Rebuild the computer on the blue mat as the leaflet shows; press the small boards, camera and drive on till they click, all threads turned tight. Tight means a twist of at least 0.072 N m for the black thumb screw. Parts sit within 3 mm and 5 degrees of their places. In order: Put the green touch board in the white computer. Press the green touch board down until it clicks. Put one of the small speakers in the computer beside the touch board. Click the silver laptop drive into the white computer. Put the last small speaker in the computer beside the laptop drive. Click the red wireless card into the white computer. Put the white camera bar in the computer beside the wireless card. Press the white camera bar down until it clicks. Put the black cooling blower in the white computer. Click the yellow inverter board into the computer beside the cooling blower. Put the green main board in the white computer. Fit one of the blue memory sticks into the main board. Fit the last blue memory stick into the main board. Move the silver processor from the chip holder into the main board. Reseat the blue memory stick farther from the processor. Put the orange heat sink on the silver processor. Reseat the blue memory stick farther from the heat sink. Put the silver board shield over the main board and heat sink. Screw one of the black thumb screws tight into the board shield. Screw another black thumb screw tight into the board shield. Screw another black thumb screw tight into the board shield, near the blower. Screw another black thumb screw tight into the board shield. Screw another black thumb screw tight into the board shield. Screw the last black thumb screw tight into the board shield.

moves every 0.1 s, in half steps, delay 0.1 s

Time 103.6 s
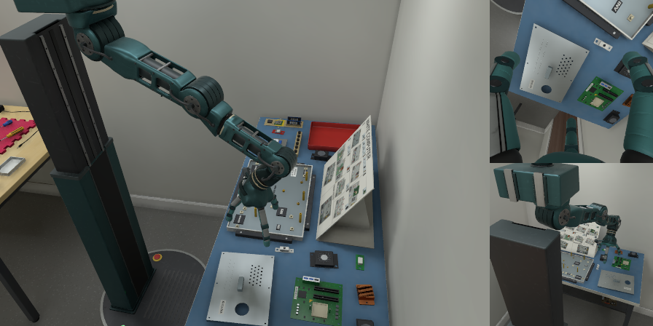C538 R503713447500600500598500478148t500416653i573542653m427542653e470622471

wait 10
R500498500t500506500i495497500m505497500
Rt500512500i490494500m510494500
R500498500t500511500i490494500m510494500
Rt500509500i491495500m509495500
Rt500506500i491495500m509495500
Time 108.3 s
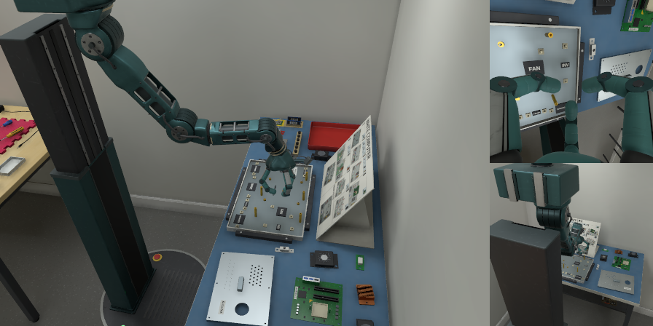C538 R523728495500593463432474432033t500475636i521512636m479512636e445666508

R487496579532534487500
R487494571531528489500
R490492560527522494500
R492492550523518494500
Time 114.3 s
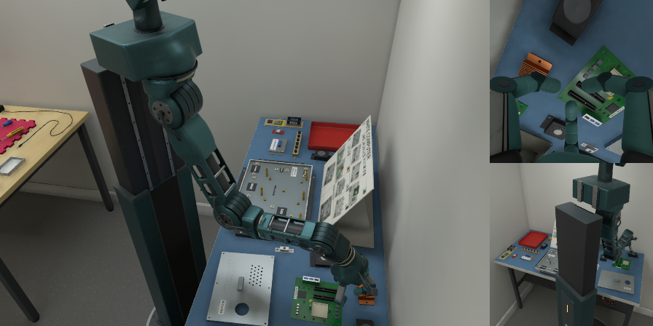C538 R565750409505600496400505508033t500475636i521512636m479512636e486696443

hold
hold
R513500526501494502500
R528500554502486503500
R539500581502480503500
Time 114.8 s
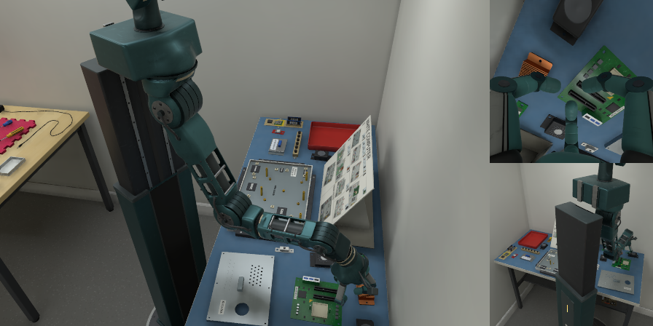C538 R566750410505600497400505506033t500475636i521512636m479512636e487696443

R545500595502476503500
R548502602502474499500
R549506599500474497500
R544512587499478496500
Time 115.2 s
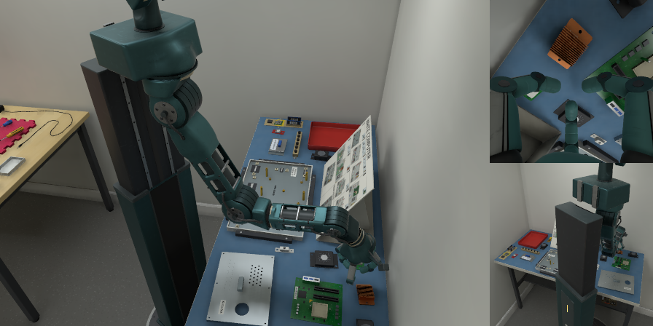C538 R575750429503600498401503490033t500475636i521512636m479512636e492694447

R538514570499482496500
R525524544500488497500
R515530522502494499500
R503524507
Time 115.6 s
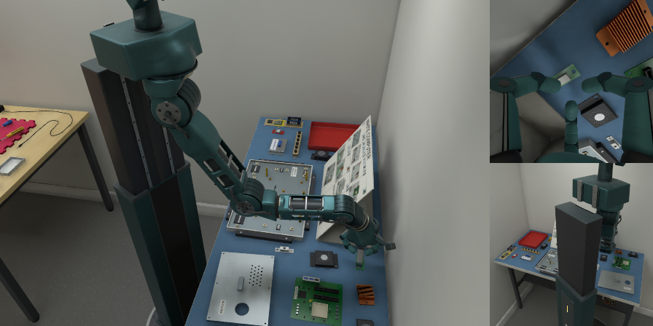C538 R583753443505600498403505477033t500475636i521512636m479512636e497692451

hold
R500500500
hold
R502500499499498498500
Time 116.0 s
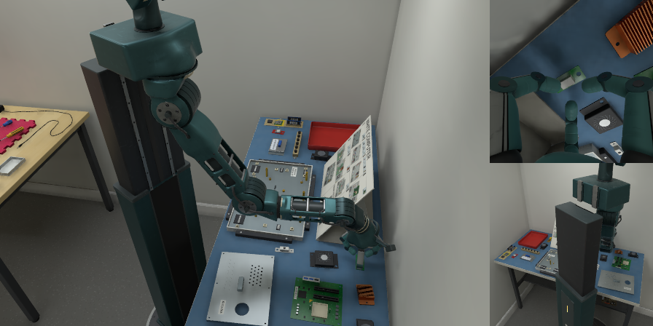C538 R583756444506600499403505477033t500475636i521512636m479512636e498691452

R504504499497492493500
R504508499497488487500
R502514499
R499518498499496496500
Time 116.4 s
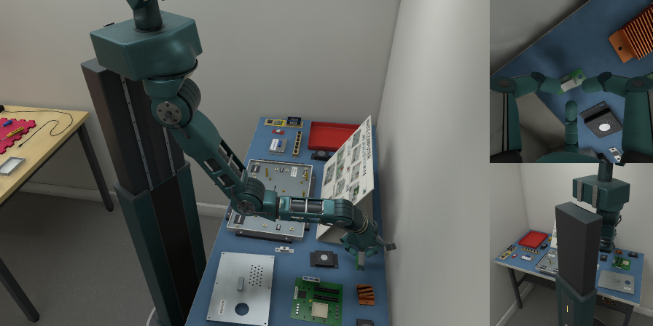C538 R584757444510599497404509472033t500475636i521512636m479512636e497692452

R500520500
R500520500t500503500i498499500m502499500
R501514502t500509500i493496500m507496500
R500510500t500512500i490494500m510494500
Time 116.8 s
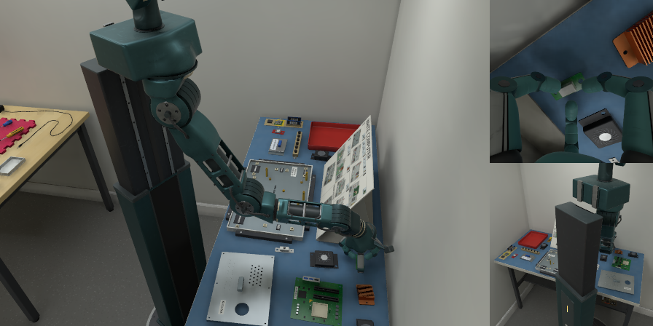C538 R584761444512599497405511470032t500476636i521512636m479512636e496692451

Rt500501500i498499499m502499499
R500502500t500502498i496498497m504497497
Rt500498499i497498500m500500499
Rt500501500i498499500m502499500
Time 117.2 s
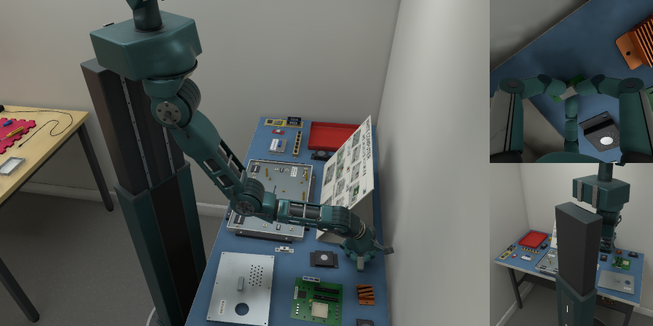C538 R584762444512599497405511470018t500482636i515509635m485509636e497692451

Rt500502499i496498499m505497498
Rt500505498i494496496m508495496
Rt500505497
Rt500506497m508495495
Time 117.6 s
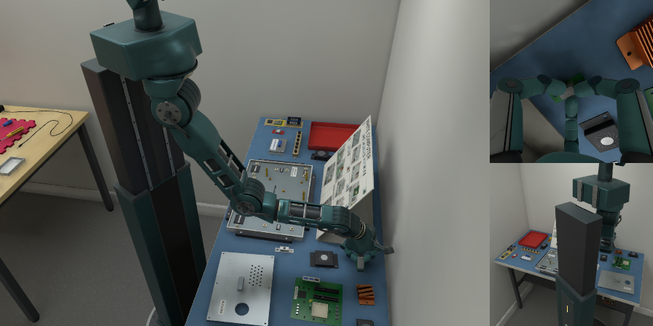C538 R584762444512599497405511470013t500483636i510506634m486508636e497692451

R499498498t500504498i498499499m506497497
R497484500
R493468498501496502500
R478456498502486503500
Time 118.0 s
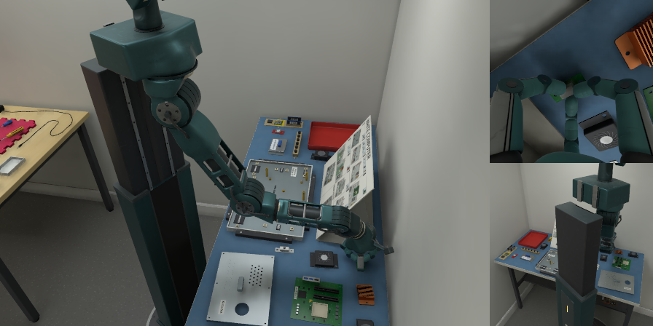C538 R584761444512599497405511470013t500483636i510506634m487508637e496692451

R455450495502474503500
R428442493504458502500
R412438496504444502500t500505497i497498498m507496495
R407438508502434499500t500506496m508495494
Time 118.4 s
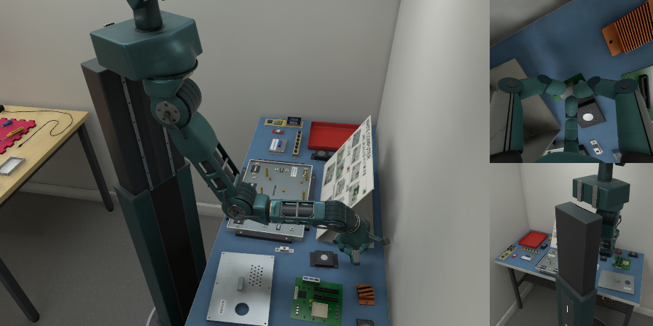C538 R576751444511599501412510455013t500483636i510506634m487508637e489696450

R413446523496430498500i496498497
R428456545490426498500
R443466563489422499500i497498498
R457476581487420500500i497498498
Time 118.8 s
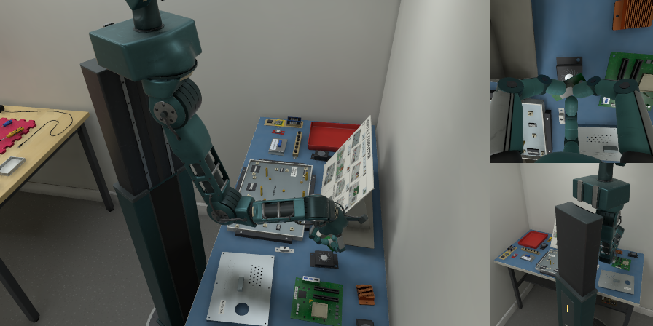C538 R558739448512599503443510418013t500483636i510506634m487508637e480699451

R470486591486420498500
R482500599487418500500
R491510604489418499500
R502524608489420496500
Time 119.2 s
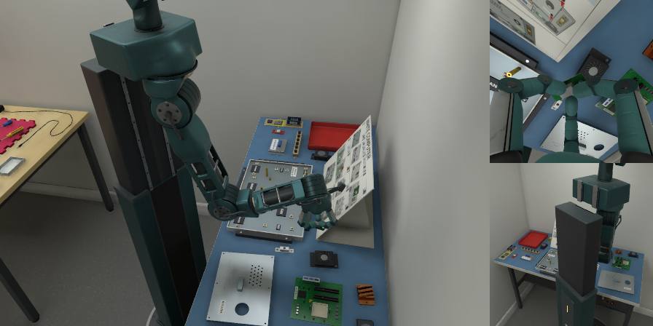C538 R551736465513599500496501400013t500483636i510506634m487508637e481699455

R509534611491422492500
R508538603492422486500
R503538593492422481500
R492532570492424473500
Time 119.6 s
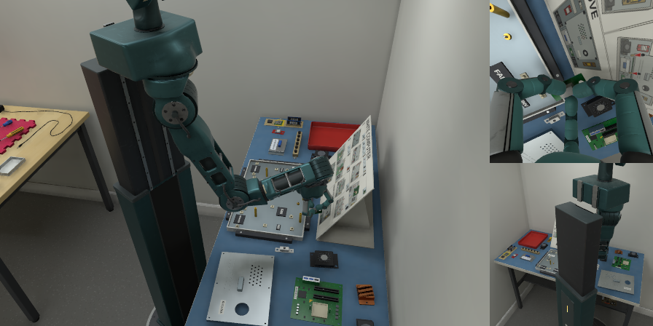C538 R552742487518598501550491414013t500483636i510506634m487508637e486697463

R484526554491426469500
R474520538489428468500
R471516531487428467500i498498499m508494493
R470514524484428467500
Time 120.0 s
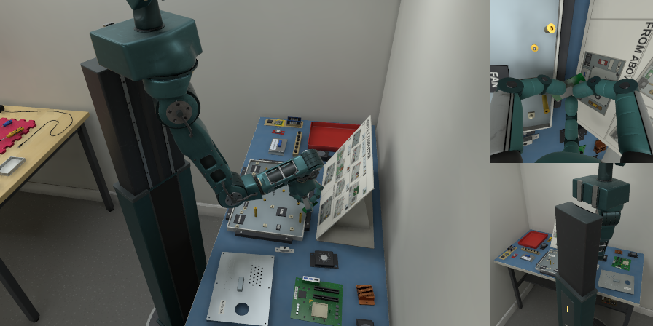C538 R550748500536593508583472451013t500483636i510506634m487508637e482698467

R471512518479428468500
R473510514475428472500
R473508511473430476500
R475508510469428481500
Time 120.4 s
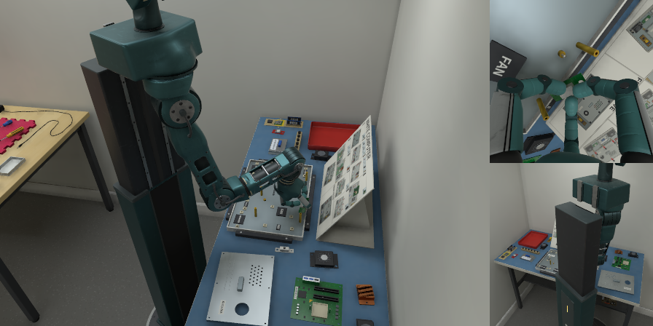C538 R545750504550585517586449502013t500483636i510506634m487508636e472701466

R479508509468428485500
R482508509467428488500
R481508508464428490500
R481506508465428495500
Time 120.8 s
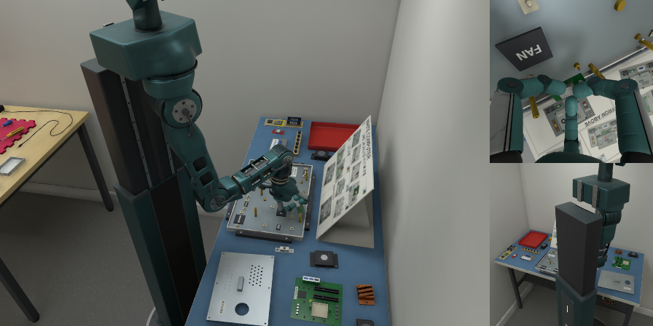C538 R540752506549584524565446553013t500483636i510506634m487508636e468702466

R481504508465428498500i498497499m508494493
R482502509464428503500i498497499m508494493
R480500511463428509500i498497499m508494493
R479498512464430513500i498497498m508494493
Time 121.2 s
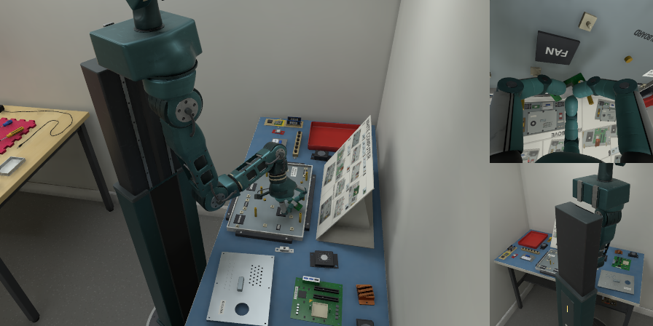C538 R536753508537589525526464589013t500483636i510506635m487508636e468702468

R473498511464430516500i498497498m508494493
R468496511465428517500i498497498m508494493
R462494510469428519500i498497498m508494493
R452494508474426516500i498497498m508493493
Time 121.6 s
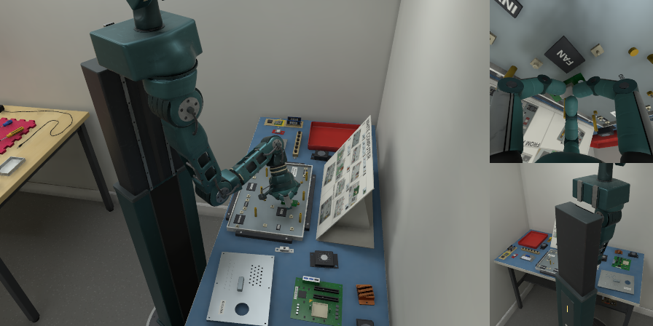C538 R530753510517597515480488597013t500483636i510506635m487508636e470701472

R444494504479424512500i498497498m508493493
R433496500482422507500i498497498m508493493
R429496501487420503500i498497498m508493493
R427498502491420502500i498497498m508493493
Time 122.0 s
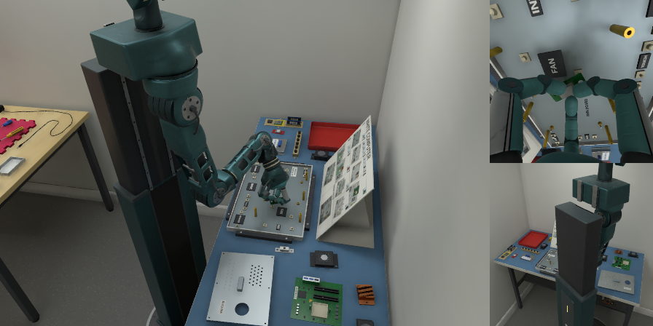C538 R519752510503600503433499575013t500483636i510506635m487508636e465702470

R430498502496420501500i498497498m508493493
R433498503496420498500i499497499m508493493
R434498504496422495500i499497499m508493493
R438500503495430494500t500507496i499497499m508493493
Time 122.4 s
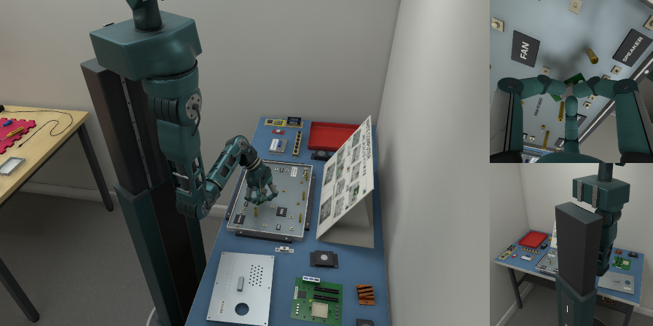C538 R504751511503600499404503526013t500483636i510506635m487508636e455703458

R446504503494438492500i499497498m508493493
R457510501495452491500i499497498m508493493
R470516501495468491500i499497498m508493493
R484516500498484494500t500506496i500498500m506494494
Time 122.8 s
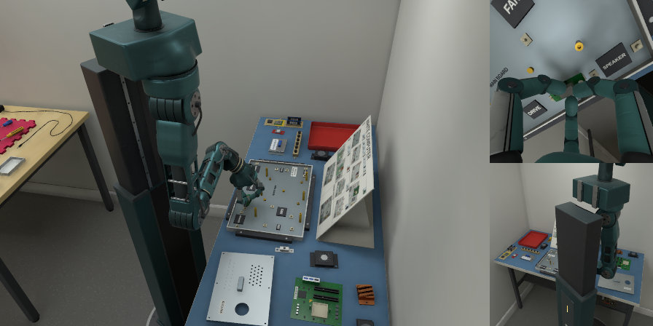C538 R493752511510599497402509482013t500483637i510506635m487508636e452702446

R496514501499494498500t500505497i501499501m505495495
R500508500i501499501m505495495
R500504500t500505496i501499500m505495495
R500502500i498499497m505495496
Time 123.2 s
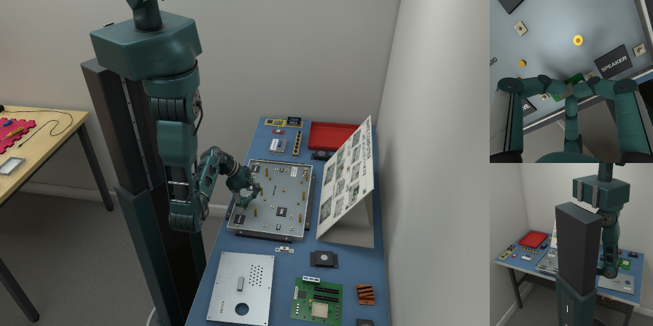C538 R491755511513599496404511474013t500483637i510506635m487508636e453702444

Rm505495496
Ri498499498m505495496
Rt500506496m505494496
Ri499500500m504495496
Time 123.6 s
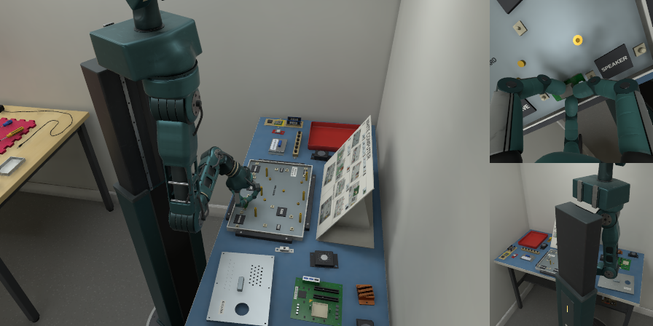C538 R491755511512599496404511474013t500482637i510506634m487508636e453702444

R504498502506498498500m504495496
R507498505513496497500m504495496
R505504503m504495497
R503508500504500499500m505495497
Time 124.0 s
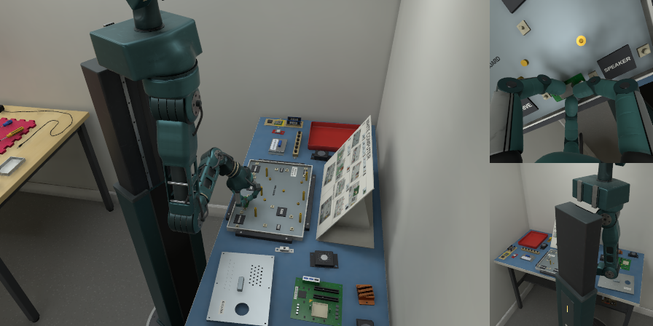C538 R492755512513599501404513473013t500482637i510506635m487508635e452701443

R500512500m505494497
R500514500m505494496
Rm505494495
Rt500507495i498499499m506494495
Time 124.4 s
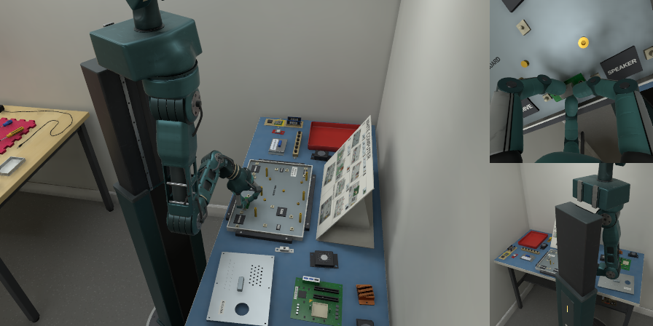C538 R492756512514599503405514474013t500483637i510506635m487508636e452701442

Ri497498498m506493496
Rm506493496
Rm506493496
R498498501m506493496
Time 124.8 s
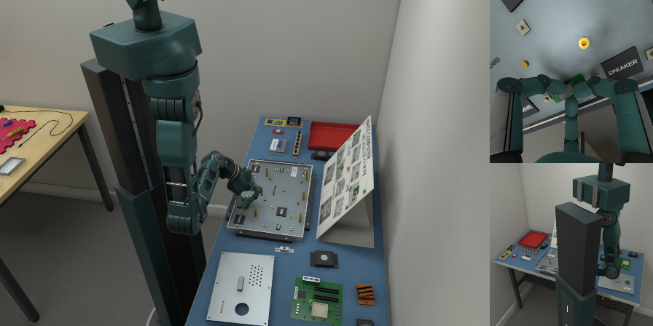C538 R492757512514599503405514474013t500482637i510506634m487508635e452701442

R498492501m506493496
R500488500i498499499m505494497
R500486500t500506496i500500499m503495498
R500490500m503495497
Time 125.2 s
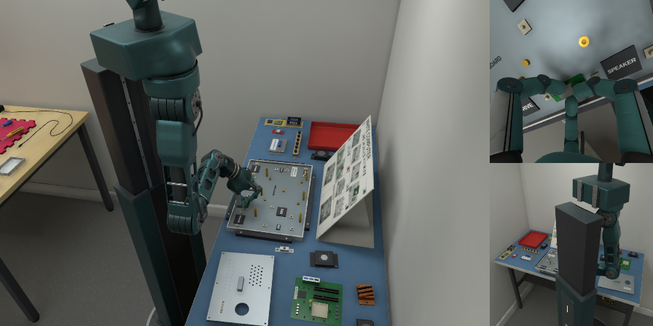C538 R492755512514599503405514474013t500482637i510506635m487508636e452701442

R500494500t500506496m504495496
R500496500i498499499m504495496
Ri499500500m505494495
Ri499500500m505494495
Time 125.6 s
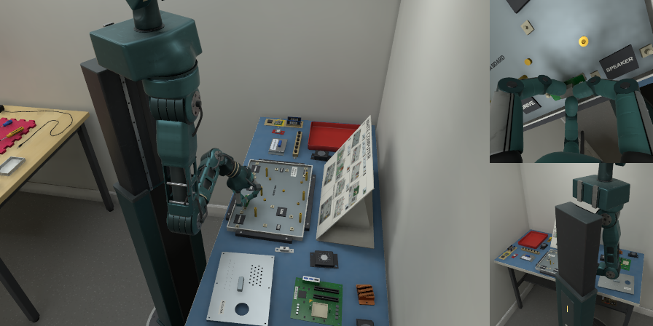C538 R492754512514599502405514474013t500483636i510506634m486508637e452701442

Ri499500500m506494495
Rm506494495
Ri498500499m506493495
Rm506493494
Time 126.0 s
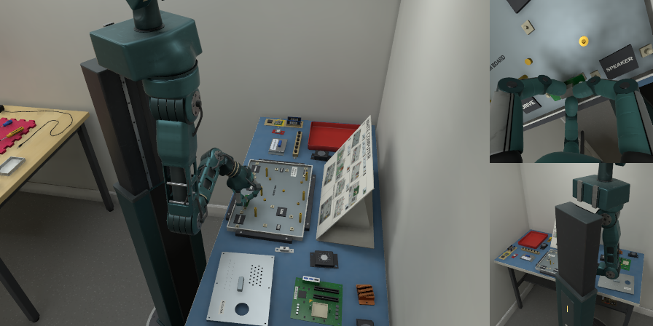C538 R492754512514599502405514474013t500483636i510506634m486508637e452701442

R502502499499494506500m506493494
R503504500497488512500t500506496i498499499m507493494
R504506499495486517500m507493494
R503504500495488517500m507493494
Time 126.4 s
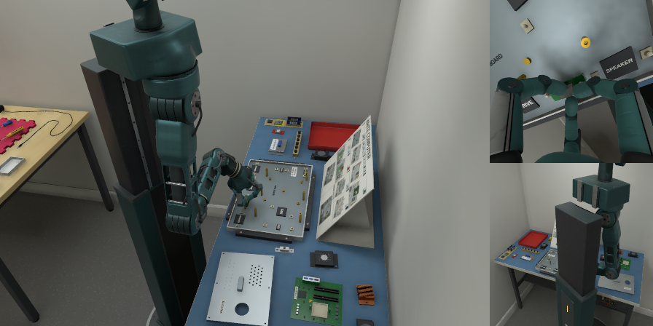C538 R492754512510600502405510470013t500483636i510506634m486508637e451701442

R502504499m507493494
R500504500498498504500m507493494
R499506498m507493494
R500508500m507493494
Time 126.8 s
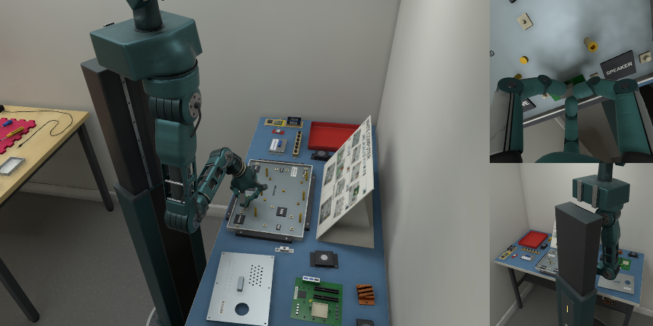C538 R492755512502600500406502465013t500483636i510506634m486508637e450702445

R500512500m507493494
R500514500m507493494
Ri497499498m507492494
Rm507492494
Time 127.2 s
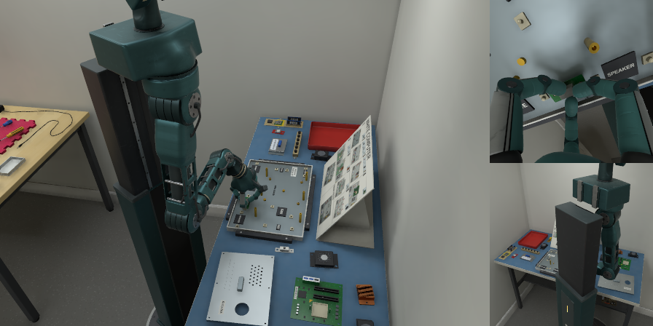C538 R492757512502600500406502465013t500483636i509505634m486508636e450702445

Rm507492494
Rm507492494
Rt500505497i498499499m506494496
Rt500502499i499500500m502498499
R500502497t500499500i501500500m499500500
Rt500498500i501501500m499501500
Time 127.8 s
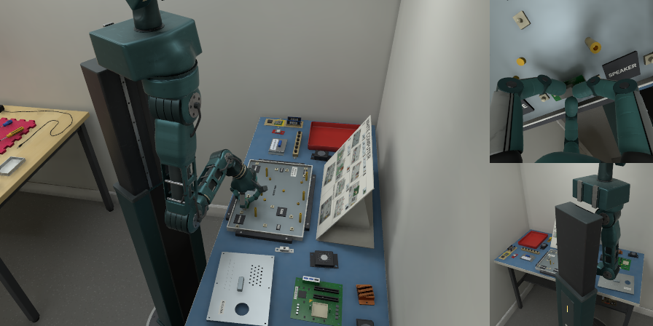C538 R492757512502600500406502465013t500483636i509505634m486508636e450702445

Rt500497500i502501500m498501500
Rt500496500i507504501m496502500
R500498500t500496500i508505501m496503500
R500492500501500502500i507504502
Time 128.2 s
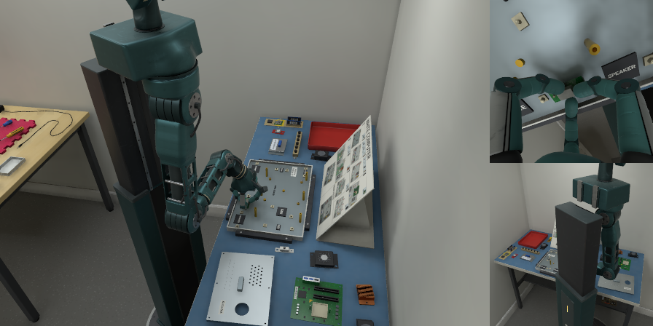C538 R492757512502600500406502465018t500480636i511507634m485509636e450702445

R500488503501498504500t500505501i498499502m502499501
R501488507t500507500i497498501
R500492513500500500500m504498500
R499498511t500505500i496497500m504497500
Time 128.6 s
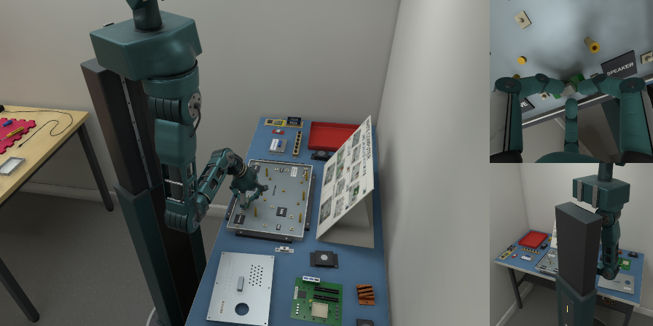C538 R492756512500600500407500464020t500482637i515509637m483510637e450702445

R499502506t500504500i496498500m504497500
R500504500t500504500i496498500m504498500
R502506499t500504500i496497500m504497500
R502508499t500504500i496497500m504497500
